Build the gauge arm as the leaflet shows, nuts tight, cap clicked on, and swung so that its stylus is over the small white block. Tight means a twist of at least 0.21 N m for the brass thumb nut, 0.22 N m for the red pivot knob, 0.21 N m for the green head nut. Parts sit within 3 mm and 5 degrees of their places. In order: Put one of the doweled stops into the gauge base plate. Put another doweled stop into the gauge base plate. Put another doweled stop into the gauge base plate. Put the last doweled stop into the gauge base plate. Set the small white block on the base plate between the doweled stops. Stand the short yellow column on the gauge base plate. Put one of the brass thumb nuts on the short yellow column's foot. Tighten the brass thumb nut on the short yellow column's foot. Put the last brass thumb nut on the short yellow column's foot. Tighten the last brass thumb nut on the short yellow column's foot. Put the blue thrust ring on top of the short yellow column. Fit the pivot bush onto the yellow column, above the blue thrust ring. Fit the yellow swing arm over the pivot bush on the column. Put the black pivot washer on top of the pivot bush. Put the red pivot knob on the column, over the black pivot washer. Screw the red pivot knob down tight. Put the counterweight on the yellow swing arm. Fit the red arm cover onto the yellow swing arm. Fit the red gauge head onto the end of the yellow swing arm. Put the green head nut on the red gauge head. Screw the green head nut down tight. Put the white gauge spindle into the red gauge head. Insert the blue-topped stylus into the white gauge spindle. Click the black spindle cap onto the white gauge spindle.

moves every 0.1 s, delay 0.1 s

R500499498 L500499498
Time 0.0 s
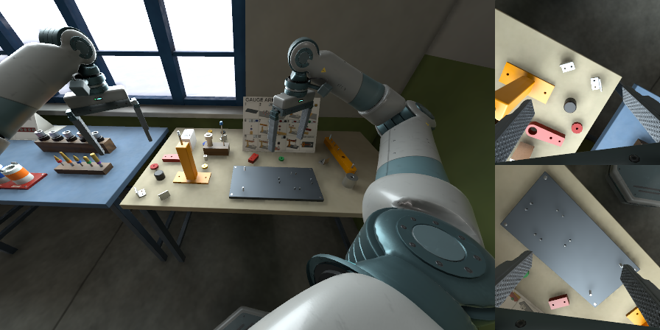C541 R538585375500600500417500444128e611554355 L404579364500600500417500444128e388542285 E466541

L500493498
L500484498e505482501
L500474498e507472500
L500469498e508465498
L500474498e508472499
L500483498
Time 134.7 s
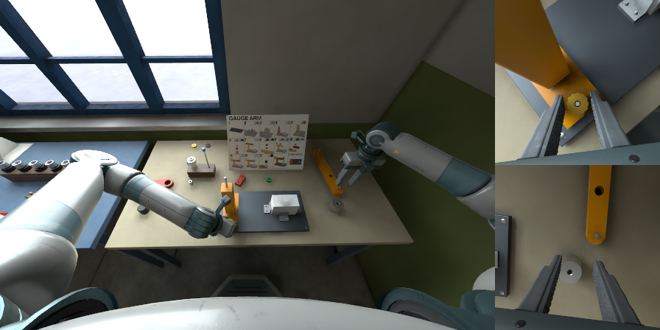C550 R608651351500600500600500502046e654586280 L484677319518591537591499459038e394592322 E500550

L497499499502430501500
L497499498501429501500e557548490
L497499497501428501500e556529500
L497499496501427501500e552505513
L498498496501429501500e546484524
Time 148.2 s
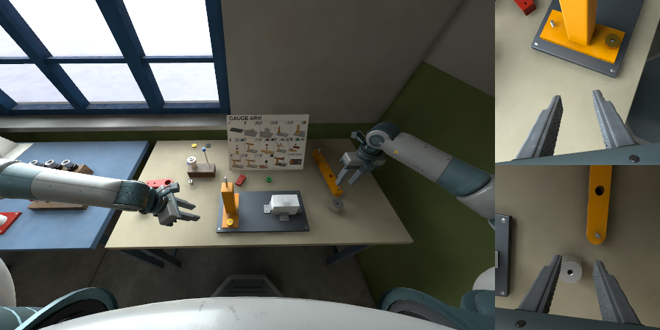C550 R608651352500600500600500502046e655586280 L445660326534590526562500421044e350559287 E500550

L441491557500448501500
L441490556500448501500
L441490556501448500500
L441490555501448500500
L442490553501448500500
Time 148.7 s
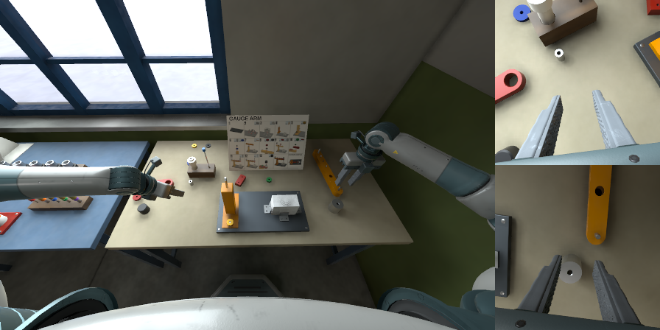C550 R608652352500600500600500502046e655586280 L424657346512591540597499474044e348560284 E500550

L442490552500448501500e513496525
L442490552500448501500
L443490552500449501500
L443490550501449501500
L444490549501449501500
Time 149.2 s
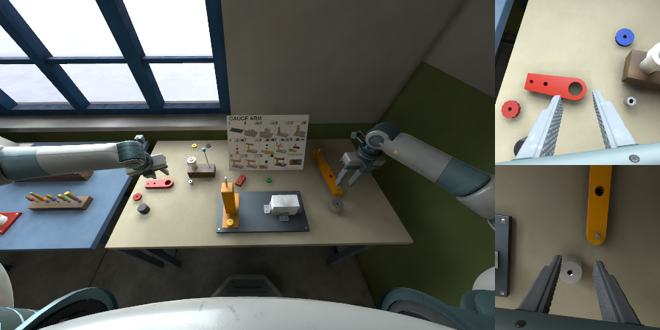C550 R608652351500600500600500502046e655586280 L401654367483591538590499544044e352559292 E500550

L445492548501449501500
L448500545500451501500
L453511541500456501500e538511543
L463526533500470501500
L475536524
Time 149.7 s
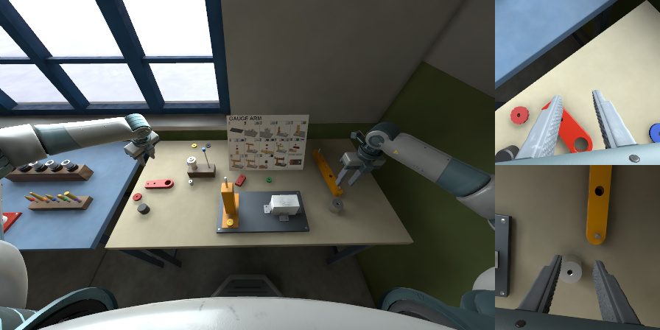C550 R608652351500600500600500502046e655586280 L377654387462591515537500593044e366562309 E500550

L486537513501494501500
L493531506
L498520502
hold
hold
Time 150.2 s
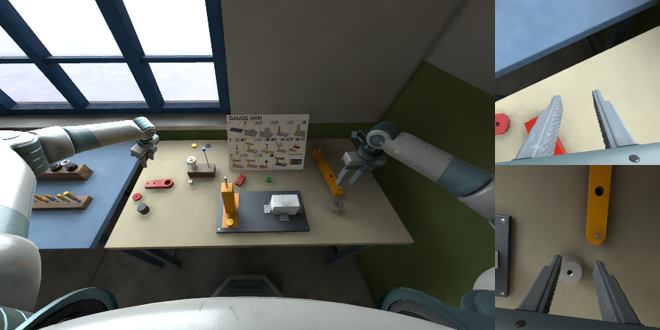C550 R608651351500600500600500502046e655585280 L372665392460591512528500596044e370567312 E500550

hold
hold
hold
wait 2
B505496500
B514488500
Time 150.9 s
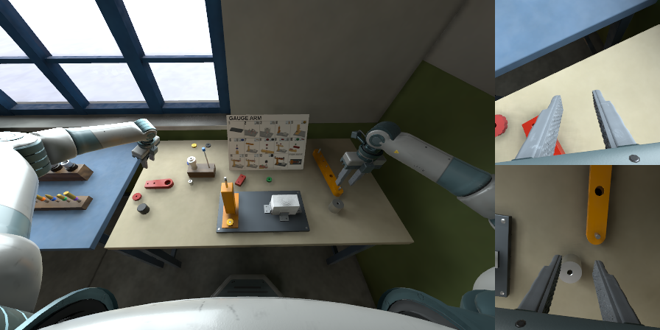C550 R608651351500600500600500502046e655586280 L372666392459591512528500596044e371568313 E500550

B524479500
B532472500
B540466500
B545461500
B549457500
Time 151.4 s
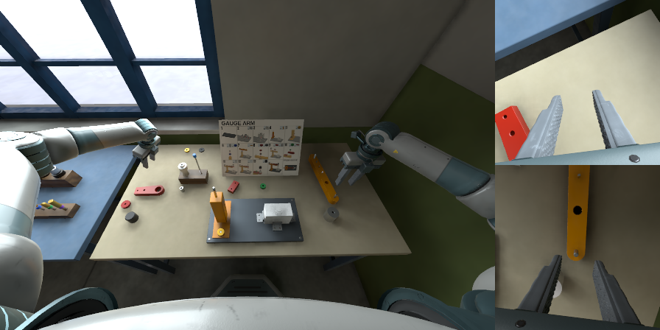C550 R608651352500600500600500502046e657586283 L372666393460591512529500596044e373568315 E500550

B550456500
B550457500
B547460499
B542464499
B535469500
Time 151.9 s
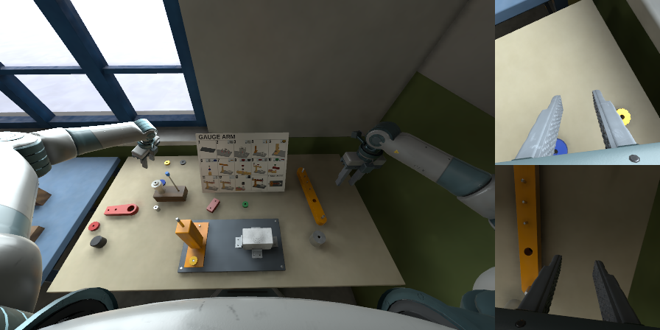C550 R608651351500600500600500502046e656585281 L372666392459591512528500596044e371568314 E500550

B527476500
B518484500
hold
hold
hold
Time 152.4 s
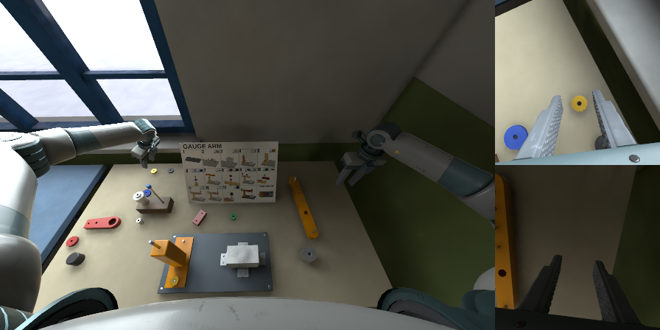C550 R607652350500600500600500502046e654585278 L371666391459590512528500596044e369568310 E500550

hold
hold
hold
hold
hold
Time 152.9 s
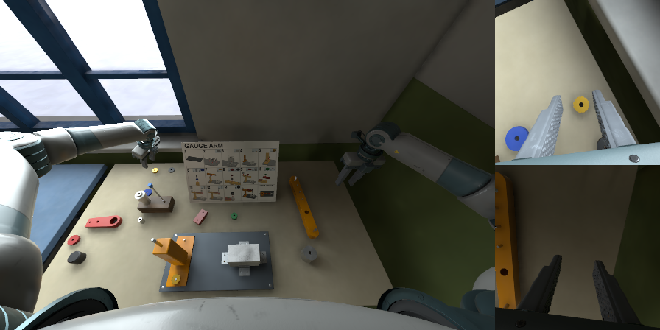C550 R608651351500600500600500502046e654586280 L372666392459591512528500596044e370568312 E500550

hold
hold
hold
hold
L500508500500500500512
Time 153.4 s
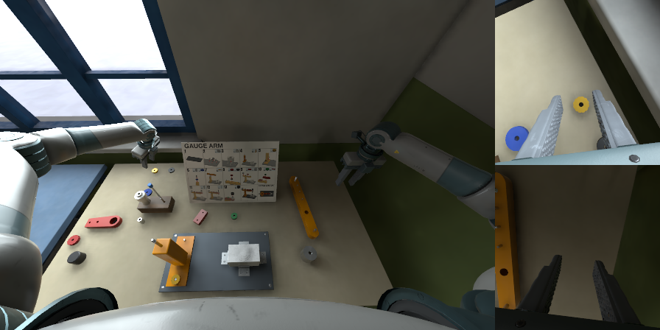C550 R608651351500600500600500502046e655586280 L372666392459591512528500596044e370568312 E500550

L500518500
L500532500
L500540501
L501541500500500500500
L501534500
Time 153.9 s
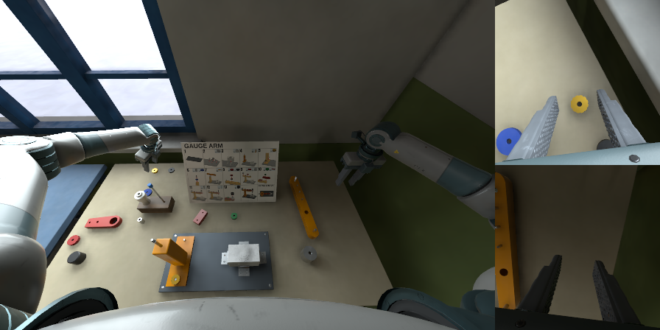C550 R608651351500600500600500502046e655586280 L372674393460591512528500596056e373573314 E500550

L500521499
hold
hold
hold
hold
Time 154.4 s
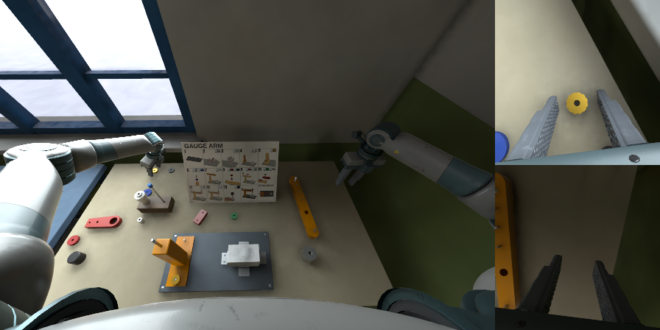C550 R608651351500600500600500502046e655586280 L372683393459591512528500596056e376579315 E500550

L500500499500500500460
L500499499500500500460
L500499499500500500460
L500499499500500500490
L500498499500500500490
L500491499500500500490
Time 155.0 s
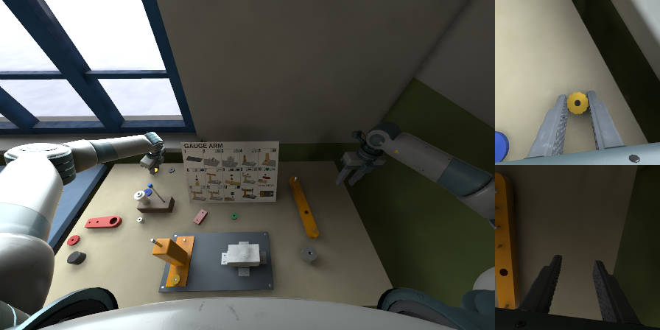C550 R608651351500600500600500502046e655586280 L372684393459591512528500596029e377579315 E500550

L501482498
L505464494e489478497
L511451488500497500500e485470495
L521446477500485500500
L530451466500470500500
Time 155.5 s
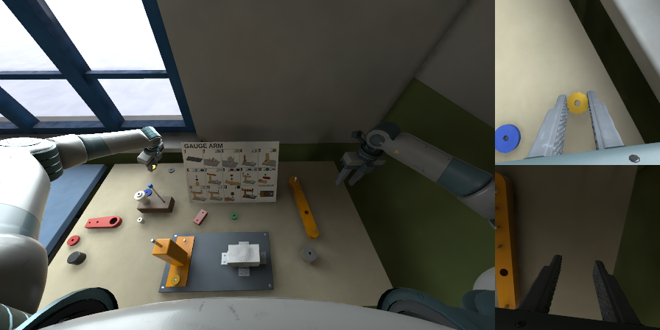C550 R608651351500600500600500502046e655586280 L375671390459591511525499597029e372570313 E500550

L540462456499458500500
L546473451499451500500
L550480448499448500500e515501513
L551484446499447500500e514503512
L553485446499446500500e510505507
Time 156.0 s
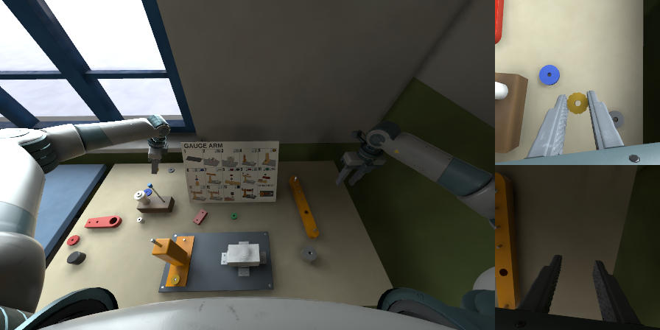C550 R608651351500600500600500502046e655585280 L390660374460591489470499595029e373568315 E500550

L553485445498446499500e505506503
L554485446498446499500e501508499
L555486447499447499500e496507495
L555487447499447499500e491508490
L554489446499446499500e486506486
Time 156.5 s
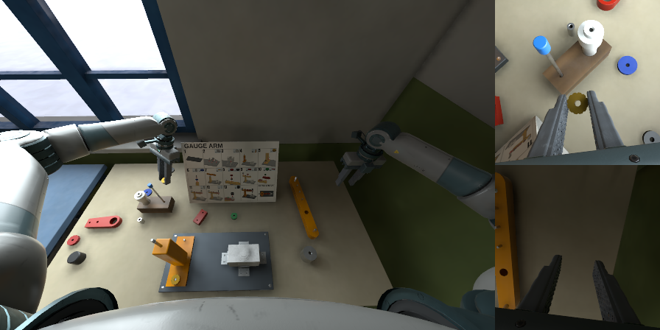C550 R608651351500600500600500502046e655586280 L414654352481591464411499545029e373570314 E500550

L552491445498446499500e481508480
L550493444498446499500e476508474
L546497442498446499500e472508468
L542502440499446499500
L534509439499446499500
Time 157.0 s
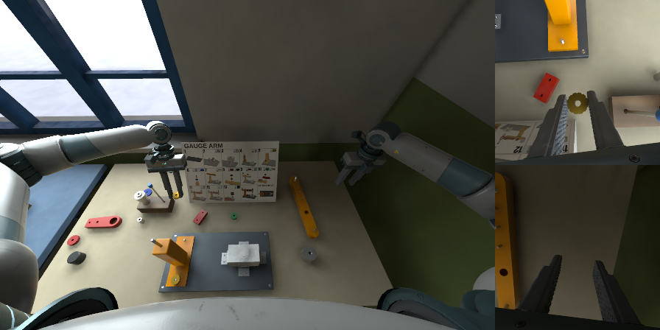C550 R608651351500600500600500502046e655586280 L433652330510591460403499474029e363572303 E500550

L526515438499446498500
L516521439499446498500
L509526441499447498500
L504529446500451498500
L502531453500457499500
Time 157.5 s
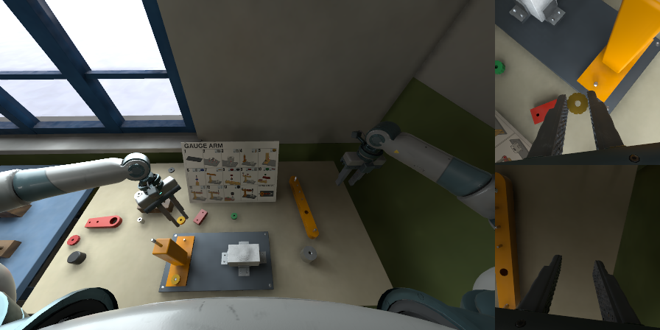C550 R608651351500600500600500502046e655586280 L440661308534591477445500417029e348575279 E500550

L501529467500471499500
L501525481500484499500
L501517492
hold
hold
